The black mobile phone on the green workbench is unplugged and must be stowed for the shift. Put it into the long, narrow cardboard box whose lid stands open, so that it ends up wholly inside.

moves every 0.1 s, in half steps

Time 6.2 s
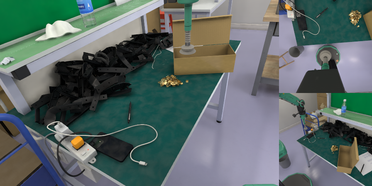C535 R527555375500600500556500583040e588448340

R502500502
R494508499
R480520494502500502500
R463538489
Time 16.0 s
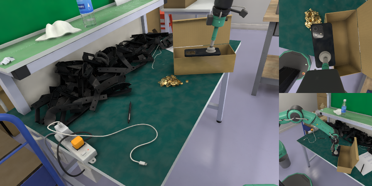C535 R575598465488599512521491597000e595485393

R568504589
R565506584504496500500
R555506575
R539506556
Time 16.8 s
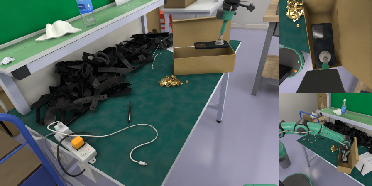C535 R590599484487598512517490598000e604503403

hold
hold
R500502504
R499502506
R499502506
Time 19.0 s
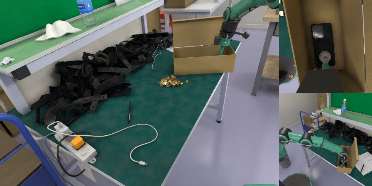C535 R591630484487599512517490598000e604532405

hold
R500502504
R500498498
R500482496
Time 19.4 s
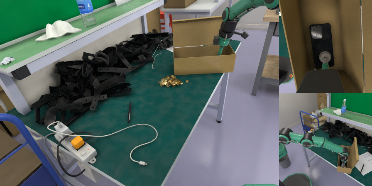C535 R590631486487599511517491598040e604531405

R500460496
R500432498
R500414498
R500398498
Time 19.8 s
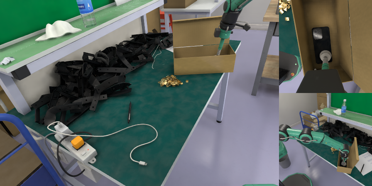C535 R590619485487598512517490598040e604518405

R501392494
R504394480
R505398464
R507410450
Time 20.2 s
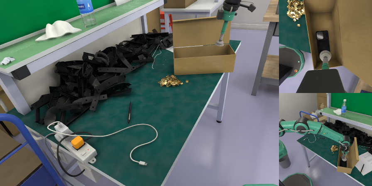C535 R591600483487598512517490598040e605497401

R507426446
R506448456
R505466472
R501484484
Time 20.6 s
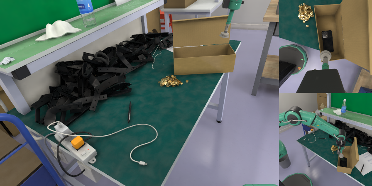C535 R592585473487598512517490598040e606482394

hold
hold
hold
hold
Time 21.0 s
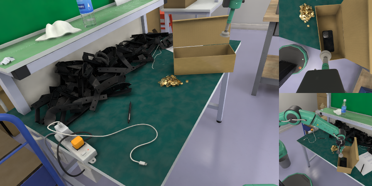C535 R592585473487599512517491598040e606482394

hold
R500498496
R503496494
R503494494
hold
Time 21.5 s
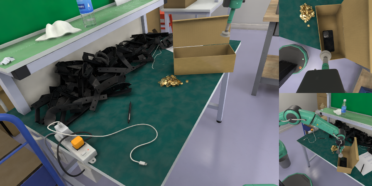C535 R592584472487599511517491598040e606481393

hold
hold
hold
hold
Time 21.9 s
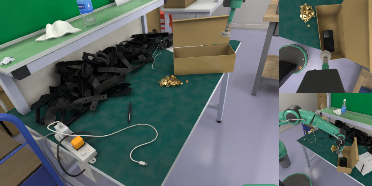C535 R592584472487599511517491598040e606481393

hold
hold
hold
hold
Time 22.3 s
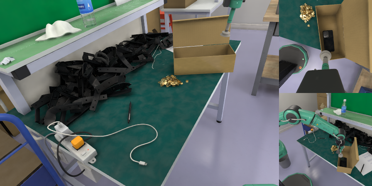C535 R592584472487599511517491598040e606481393

done
